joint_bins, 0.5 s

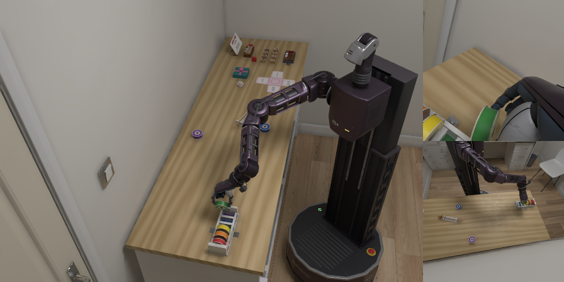R joints 84 19 -105 66 48 -69 115, 668 -112 941, 20 14 -97, 67 -74 4, 32, tips 13 8 105, 13 69 106, 6 37 53, -9 36 47, -18 35 42. Torso joints 716. Base. Camera 1276 811 2271, -40 -63 -67, -81 58 -7

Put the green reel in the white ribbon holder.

104 106 136 90 110 153 150 53 128 128 128 128 128 128 128 128 128 128 128 128 128 128 128 128 128 128 128
